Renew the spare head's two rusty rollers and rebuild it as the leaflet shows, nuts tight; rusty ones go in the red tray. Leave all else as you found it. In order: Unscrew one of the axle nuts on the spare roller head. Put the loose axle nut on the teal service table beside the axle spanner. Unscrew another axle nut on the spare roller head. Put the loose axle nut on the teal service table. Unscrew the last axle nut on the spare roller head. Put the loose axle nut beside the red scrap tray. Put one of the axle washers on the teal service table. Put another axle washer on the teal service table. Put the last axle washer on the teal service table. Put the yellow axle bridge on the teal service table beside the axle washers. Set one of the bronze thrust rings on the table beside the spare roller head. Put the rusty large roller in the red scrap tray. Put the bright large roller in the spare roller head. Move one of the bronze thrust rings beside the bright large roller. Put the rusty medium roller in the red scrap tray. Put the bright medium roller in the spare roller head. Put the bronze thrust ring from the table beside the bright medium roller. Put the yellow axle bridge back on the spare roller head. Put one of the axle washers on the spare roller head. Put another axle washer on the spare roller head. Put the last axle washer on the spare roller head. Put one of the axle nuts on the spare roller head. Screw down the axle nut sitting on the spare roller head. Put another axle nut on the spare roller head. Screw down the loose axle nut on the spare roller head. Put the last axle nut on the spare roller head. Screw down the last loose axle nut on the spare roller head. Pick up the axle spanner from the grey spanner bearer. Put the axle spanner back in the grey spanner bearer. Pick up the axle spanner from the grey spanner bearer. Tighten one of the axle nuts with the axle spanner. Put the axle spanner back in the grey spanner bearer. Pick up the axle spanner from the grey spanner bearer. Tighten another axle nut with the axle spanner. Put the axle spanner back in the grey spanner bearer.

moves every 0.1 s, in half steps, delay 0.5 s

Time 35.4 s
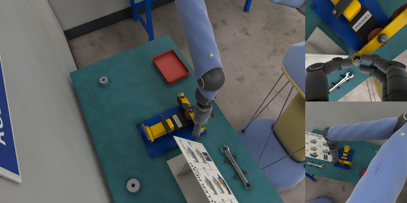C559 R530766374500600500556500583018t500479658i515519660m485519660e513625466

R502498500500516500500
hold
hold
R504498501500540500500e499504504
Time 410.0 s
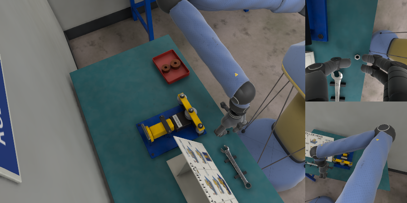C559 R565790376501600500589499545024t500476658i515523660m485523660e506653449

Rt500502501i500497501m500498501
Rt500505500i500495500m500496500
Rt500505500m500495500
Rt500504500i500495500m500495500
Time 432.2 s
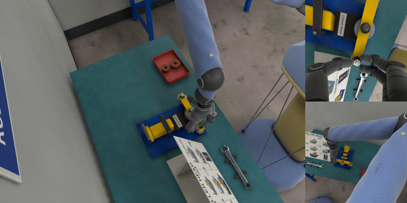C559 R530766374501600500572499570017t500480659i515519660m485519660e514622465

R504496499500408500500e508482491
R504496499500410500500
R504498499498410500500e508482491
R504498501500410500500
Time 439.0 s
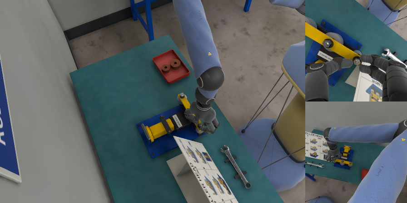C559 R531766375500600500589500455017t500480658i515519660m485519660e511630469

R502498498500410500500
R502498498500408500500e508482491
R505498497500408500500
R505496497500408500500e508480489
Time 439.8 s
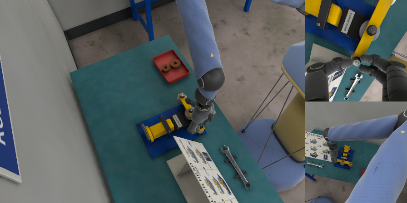C559 R531766374500600500557500582017t500480658i515519660m485519660e514621464

R504498499500408500500
R504498499500408500500
R504498501500408500500e508482491
R504498501498408500500
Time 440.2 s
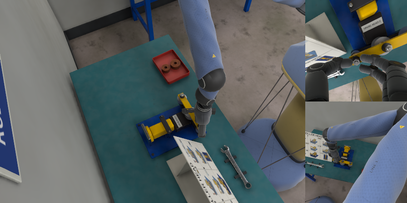C559 R531766374500600500490500600017t500480658i515519660m485519660e516616460

R504496501500420500500t500505500i500495500m500495500
R504496501500454500500
R502496498500482500500i500495500m500495500e492516513
R502498498500494500500t500503500i500495500m500495500e487528518
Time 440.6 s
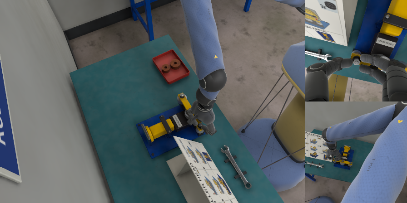C559 R531766374500600500428500569017t500480658i515519660m485519660e519611457

R502500500500498500500t500498500i500495500m500495500e487528516
R502500498500498500500i500495500m500495500e487526514
R502498498500508500500i500495500m500495500e484536522
R502498498500540500500t500502499i500499499m500499499e481544525
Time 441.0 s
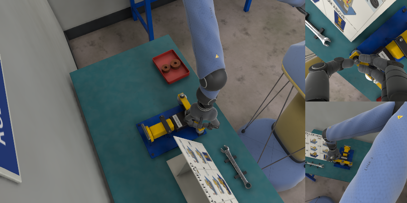C559 R532766374500600500407500536009t500484659i515515660m485515660e519610457

R503498496500572500500t500505498i500498498m500498498
R503498496500586500500
R503498496502592500500t500505498i500497499m500496498
R501498496502592500500t500505498m500495498e492522509
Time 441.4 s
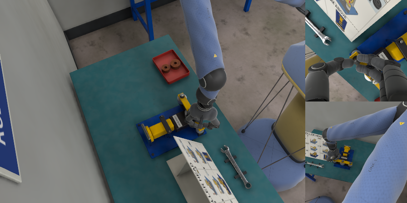C559 R531766374500600500407500537006t500482659i515510660m485510660e516616461

R500498498500592502500t500505498i500496498m500494497
R500498498500592502500t500506498i500496498
R500498498500592500500t500507497i500495497m500493496e492522511
R500498498500592500500i500494497
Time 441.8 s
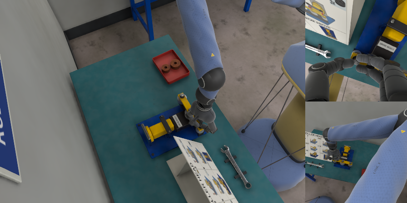C559 R531766374501600500445500584004t500484658i515510659m485511660e513623464

R500500500500592500500
R500500500500592500500e494522511
R500498500500592500500
R500498500500594500500
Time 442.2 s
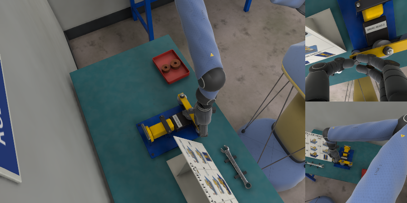C559 R531766374500600500513500599003t500485658i515510660m485511661e512627467

R500498500502594500500e494520509
R500498500502592500500
R502498500500592500500
R502498500500590500500e499506508
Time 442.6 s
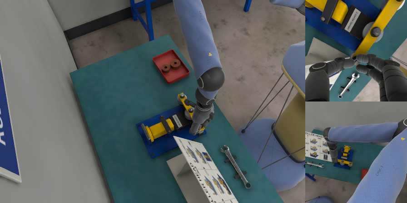C559 R531766374500600499575500567003t500485658i515510660m485511661e511631469

R502498500500588500500m500492495e502494502
R502498500500590500500
R502498500500592500500e496518511
R504498501500592500500
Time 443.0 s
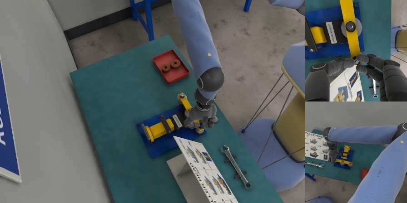C559 R531766375500600500600500501003t500485659i515510660m485511661e510636471

R504498499500592500500
R504498499500592500500e497516506
R504498499500592500500
R504498499500592500500
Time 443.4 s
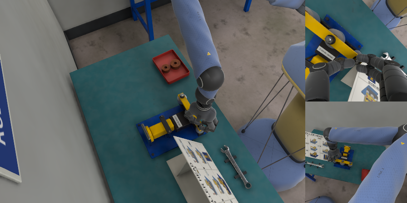C559 R531766375500600500577500437003t500485659i515510660m485511661e510636472

R504498499500592500500e497518506
R505498497500592500500
R503498496500592500500
R503498496500592500500e497516506
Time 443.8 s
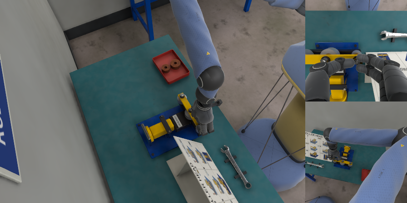C559 R531766375500600500517500402003t500485659i515510660m485511661e509640473

R503498496500588500500t500506497i500495498m500493496
R503498496500558500500t500502499i500498499m500497498e500502502
R503498496500524500500t500499500i500501500m500501500e502486498
R502498498500508500500t500498500i500502500m500502500e505478497
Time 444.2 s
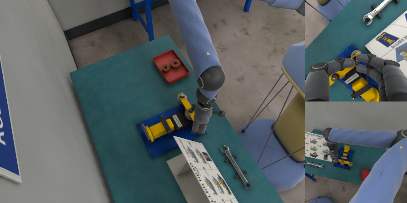C559 R531766375500600500449500414003t500485659i515510660m485511661e508644473

Rt500497500i500504500m500504500e504482499
R502498498500500500500t500496500i500505500m500505500
Rt500494500i500508500m500508500
Rt500498500m500506500
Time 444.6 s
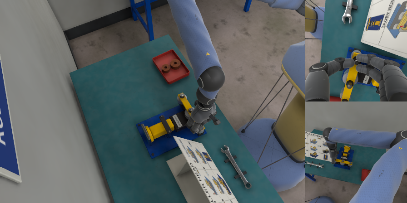C559 R531766375500600500417500445003t500484659i515509660m485511661e508643473

Rm500504499
R504496499500496500500m500501499
R504496499500466500500
R502498500500428500500e504486499
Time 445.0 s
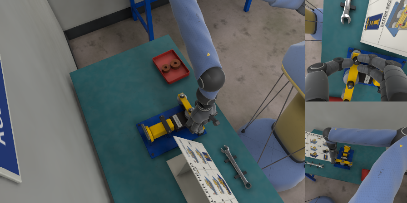C559 R531766375500600500416500446013t500480659i515515660m485516661e508641472

R502498500500412500500
R502498500500408500500
R502498500500408502500e502488498
R500498500500408502500
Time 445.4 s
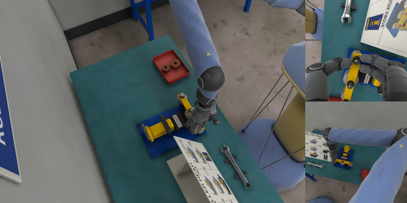C559 R531766375500600500422500437017t500479659i515519660m485519660e509640472

R500496500500408500500e505484497
R502498500502410500500
R500496498500410500500e505486495
R500498498500408500500
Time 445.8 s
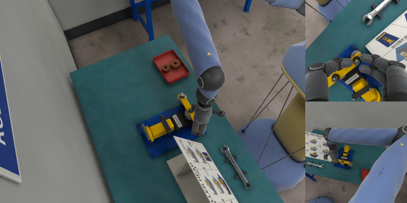C559 R531766375500600500481500402017t500479659i515519660m485519660e509636471

R502498498500408500500e505484497
R502498498500408500500
R500496498500408500500e505484495
R501496496500408500500
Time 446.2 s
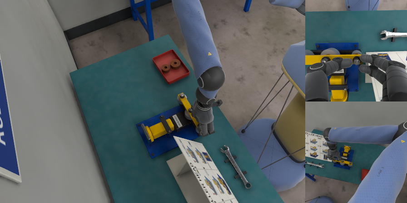C559 R531766375500600500549500413017t500479659i515519660m485519660e510632470

R502498498500408502500e505484493
R504500499500408500500
R503496496500408500500e505484493
R502496498500410500500e508480491
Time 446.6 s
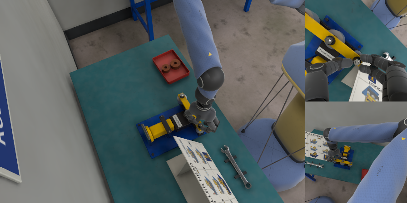C559 R530766375500600500594499466017t500479659i515519660m485519660e512628468

R504498499500410500500
R504498499500408500500e505486493
R502496498500408500500e508480491
R503496496498408500500
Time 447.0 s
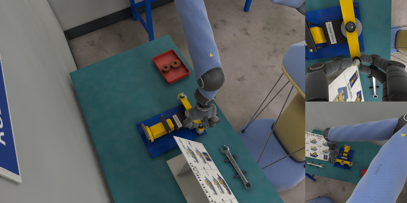C559 R530766375500600500593500536017t500479659i515519660m485519660e513624466

R504498499500408500500e508480489
R504498499500410500500
R505496497500410500500
R504498499500408500500e508482491
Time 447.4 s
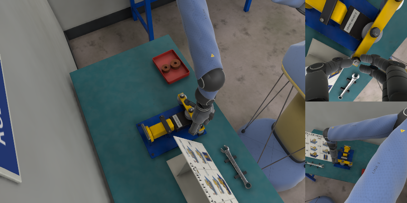C559 R531766374500600500548500588017t500479659i515519660m485519660e515619463

R504498501500408500500
R504498501500408500500e508482489
R504498501498408500500
R504496501498412500500t500504500i500496500m500497500e510482492
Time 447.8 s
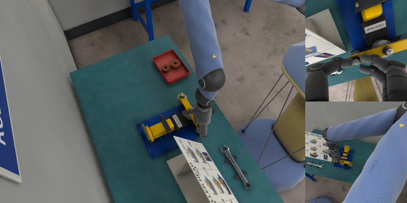C559 R531766374500600500479500598017t500479659i515519660m485519660e517615460

R504496501500442500500t500505500i500495500m500495500e503494496
R504496499500478500500t500505500i500495500e492516511
R502500498500494500500t500504500i500495500m500495500e487526516
R502498498500496500500t500499500i500495500m500495500e487526516
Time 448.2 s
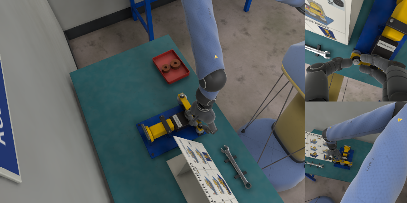C559 R531766374500600500420500560017t500479659i515519660m485519660e519610457

R502498498500496500500t500498500i500495500m500495500e487526514
Ri500495500m500495500e489524514
R502498498500496500500t500500499i500499500m500498500e489526514
R502498498500500500500t500504498i500497498m500498499e489526516
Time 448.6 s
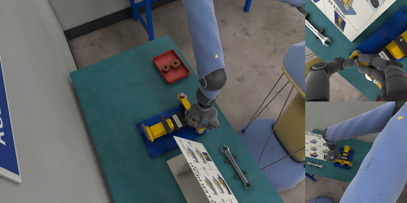C559 R531766374500600500407500536008t500484659i515514660m485514660e519611458

R502498498500532502500t500507497i500495497m500497498e490526512
R502498498502570502500t500507497m500496497
R503498496502588500500t500507497i500495497m500495497
R500498498500590500500t500508496i500494496
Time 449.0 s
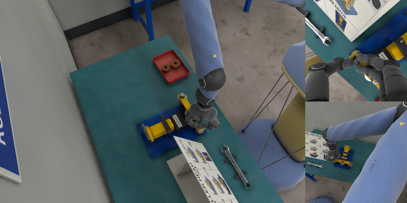C559 R531766374501600500406501534005t500482659i515510661m485509660e517615461

R500498498500590500500t500508496i500492496m500493496e491524515
R500498498500590500500t500509495i500492495m500492495
R500498498500590500500t500510495i500491495m500491495
R500498498500590500500e492522511
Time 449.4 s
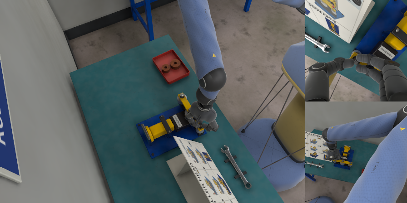C559 R531766374500600500429500570003t500484658i515510660m485510660e515620463

R498498498500590500500t500511495i500490495
R498498498500590500500
R500498500500590500500e496518511
R500498500502590500500
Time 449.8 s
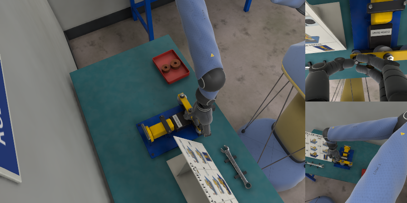C559 R531766374501600500491500600003t500485658i515510660m485510660e513625466

R500498500502590500500
R500498500500590502500
R500500502500590502500e494522513
R500500502500590500500
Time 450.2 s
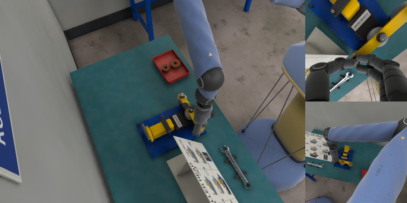C559 R531766374501600500557500582003t500485659i515510661m485510661e511629468

R502498500500588500500e496518511
R502498500500586500500e499506506
R502498500500588500500e499502504
R502498500500590500500e499508506
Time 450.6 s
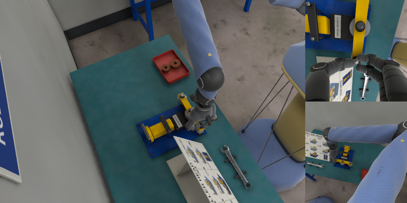C559 R531766375500600500596500527002t500486659i515510661m485510661e510633470

R502498500500590500500t500510494i500489493m500489493
R504498501500590500500e496518510
R504498501500590500500
R504498499500590500500
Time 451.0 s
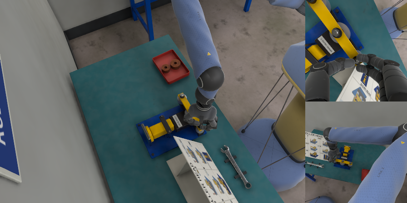C559 R531766375500600500592500460002t500486659i515510661m485510661e510635471

R504498499500590500500e497516506
R502498498500588500500
R502498498500576500500
R502498498500562500500
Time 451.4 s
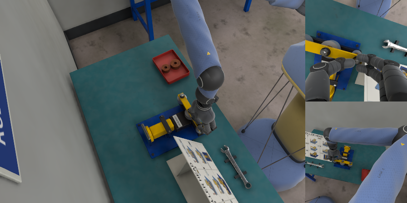C559 R531766375500600500545500411002t500486659i515510661m485510661e509638472

R502498498500554500500
R503498496500552500500e498510502
R503498496500552500500e500498498
R503498496500550500500t500509495i500491494m500491494e505474493
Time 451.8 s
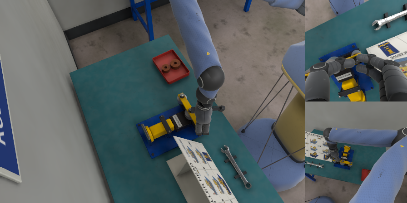C559 R531766375500600500482500402002t500485659i515510661m485510661e508642473

R502496498500534500500t500504498i500496498m500496498e507472493
Rt500499500i500501500m500501500
Rt500498500i500503500m500502500
R502496498t500497500i500504500m500503500
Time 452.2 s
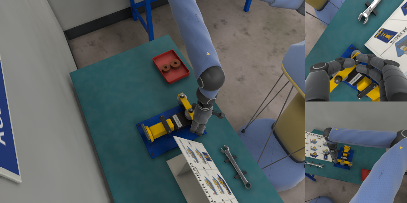C559 R531766375500600500444500417002t500485659i515510661m485510661e508643473

Rt500496500i500505500m500505500
Rt500493500i500510500m500509500
Rt500496500i500508499m500508499
R502496498m500505499
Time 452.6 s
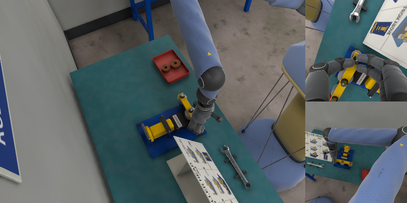C559 R531766375500600500432500426004t500484659i515510661m485511661e509639472

hold
R502496498
hold
hold
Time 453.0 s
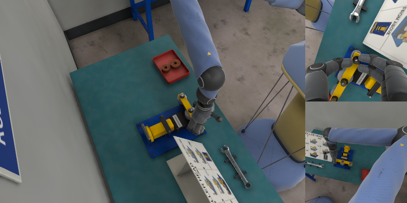C559 R531766375500600500432500426018t500478659i515519661m485519661e509638472

R502486500t500498500i500501500m500502500
R505472497t500495500i500505500m500505500
R515464486500498500500
R527464472502490500500
R538472460502460500500e504476454
R541484454500430500500e505478450
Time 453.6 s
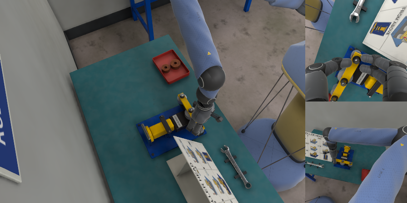C559 R531765375500600500432500426020t500478659i515521660m485520660e509638472

R540492456500416500500e504482452
R537496462500412500500e507484450
R537498462500412500500e507486450
R538498460500412500500e507488450
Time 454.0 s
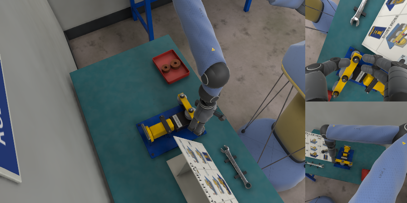C559 R535758371500600500438500421029t500473659i515525660m485525660e510633466

R536498460500412500500e509488451
R536498460500412500500e511486451
R538496460500410500500e513486451
R538496460500412500500e513486451
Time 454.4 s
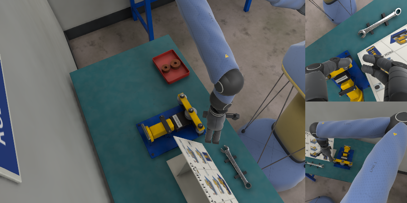C559 R543757362499600500498500400030t500473659i515526660m485525660e512628454

R536498460500412498500e515486452
R536500460500412498500e515488452
R538504460500412500500e515490450
R538510458500412500500e516492446
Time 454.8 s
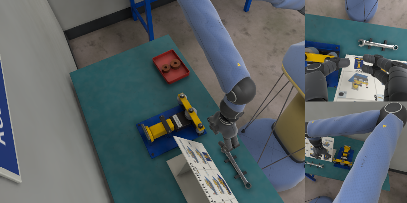C559 R551757353499600500562500421030t500473659i515526660m485525660e515624441

R540530456500416500500e515508436
R540552456498426500500e512526433
R531570465498454500500e504546440
R522578478498482500500e496558455
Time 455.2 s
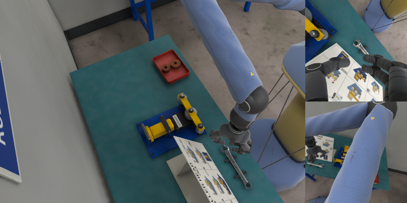C559 R558757344500600500598500478030t500473659i515526660m485525660e519620429

R515568486
R512548492
R507524495
hold
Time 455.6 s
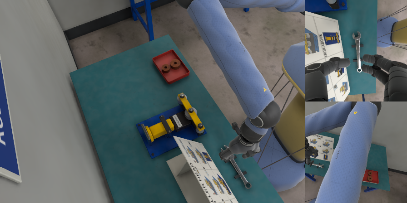C559 R566766334500600500593500536030t500473659i515526660m485525660e522624414

hold
hold
R502518498t500502500i500499500m500499500
R504540501i500498500m500498500
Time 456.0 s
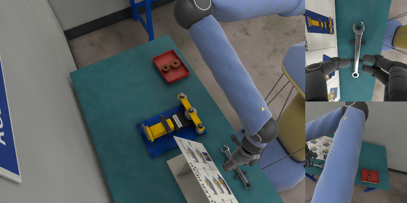C559 R569780332501600500592499540030t500473659i515526660m485525660e521634408

R504550501
R504550501e499536484
R504540501500498502500e500528486
R504528499
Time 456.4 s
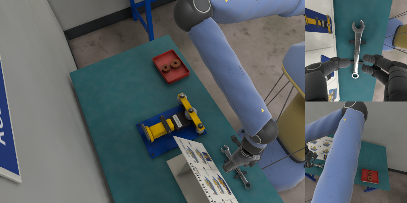C559 R569780331500600499592500540030t500473659i515526660m485525660e521635408

R502514498
hold
R502498500
Rt500503500i500496500m500496500
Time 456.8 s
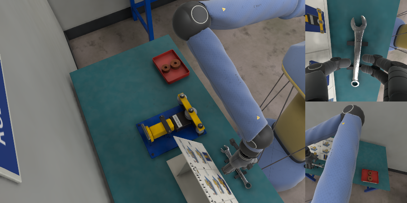C559 R569792332500600500592500540026t500475659i515524660m485524660e520643404

Rt500504500i500495500m500495500
Ri500495500m500495500
Rt500504500i500495500m500495500
Ri500495500m500495500
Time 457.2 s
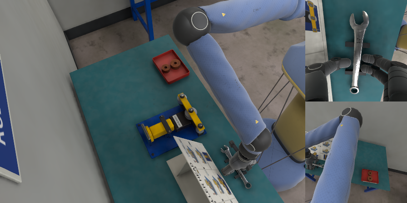C559 R569795332500600500591500540026t500475659i515524660m485523660e520644404

Rt500503500i500498500m500495500
Rt500500499i500498499m500499499
Rt500504496i500496497m500496497
Rt500508495i500493496m500494496
